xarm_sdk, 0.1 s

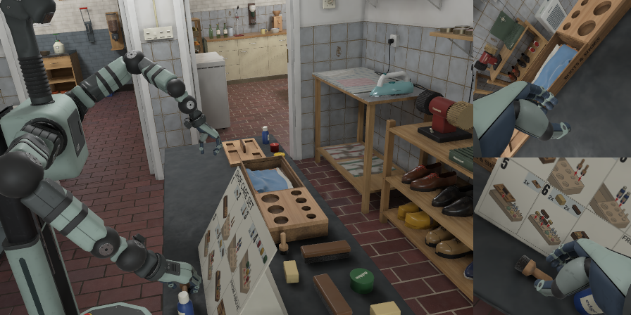R 404 -427 41, 2 34 -94, 100 -9 -1, 34, tips 13 16 104, 18 63 105, 3 63 105, -10 63 102. L 555 129 182, -21 1 -98, -98 4 21, 36, tips 13 -15 105, 18 -63 105, 4 -64 105, -11 -64 102. Base. Camera 449 -1248 728, 14 91 -39, 98 -18 -8
right.set_servo_cartesian([403.8, -426.6, 41.2, -179.7, -20.2, 84.9])
right.set_gripper_position(361)
right.move_thumb(12.6, 15.9, 104.3)
right.move_index(17.5, 62.8, 105.3)
right.move_middle(3.4, 62.6, 105.2)
right.move_ring(-10.3, 62.9, 102.5)
left.set_servo_cartesian([555.2, 129.4, 182.2, 168.0, 0.1, -92.1])
left.set_gripper_position(381)
left.move_thumb(12.7, -14.8, 104.6)
left.move_index(17.9, -63.2, 105.3)
left.move_middle(3.6, -63.9, 105.1)
left.move_ring(-10.7, -63.7, 102.3)
base.move(0.0, 0.0, 0.0)

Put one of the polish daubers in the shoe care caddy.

right.set_servo_cartesian([404.1, -429.4, 31.7, -179.7, -20.2, 85.4])
right.set_gripper_position(359)
right.move_thumb(12.7, 15.8, 104.3)
right.move_index(17.5, 62.9, 105.2)
right.move_middle(3.4, 62.4, 105.2)
right.move_ring(-10.3, 62.7, 102.4)
left.set_servo_cartesian([555.2, 129.3, 182.3, 168.0, 0.0, -92.1])
left.set_gripper_position(383)
left.move_thumb(12.8, -14.6, 104.6)
left.move_index(17.9, -63.3, 105.3)
left.move_middle(3.7, -63.9, 105.1)
left.move_ring(-10.7, -63.7, 102.2)
base.move(0.1, 0.1, 0.0)
